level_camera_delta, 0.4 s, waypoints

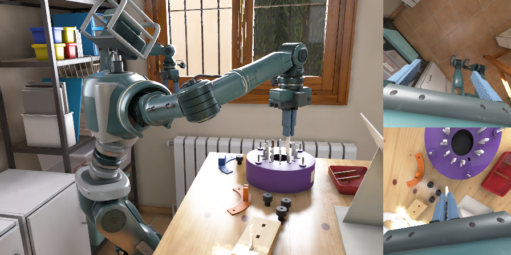R 262 266 882, 0 100 -2, 88 1 47, 4. L -111 278 1649, 0 100 0, 48 0 -88, 110. Base. Camera 465, -1 27 96, 100 3 0

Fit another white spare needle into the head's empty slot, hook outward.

R537496570501470500496 L500500500 B500500500
